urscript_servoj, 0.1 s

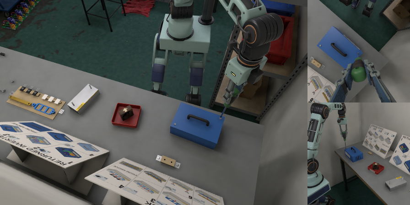R joints -11 29 22 73 -10 81 -12, 526 230 251, 0 1 -100, -69 72 0, 30. Torso joints 279. Base. Camera 976 63 875, -52 -14 -84, -18 98 -5
servoj([-0.1833, 0.4998, 0.3837, 1.2675, -0.1778, 1.4063, -0.2076])
rq_move(199)
set_torso([0.279])
set_base([0.000, 0.000, 0.0000])

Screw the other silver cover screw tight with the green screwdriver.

servoj([-0.1284, 0.5070, 0.4763, 1.2761, -0.2255, 1.4082, -0.6675])
rq_move(255)
set_base([0.000, 0.000, 0.0001])
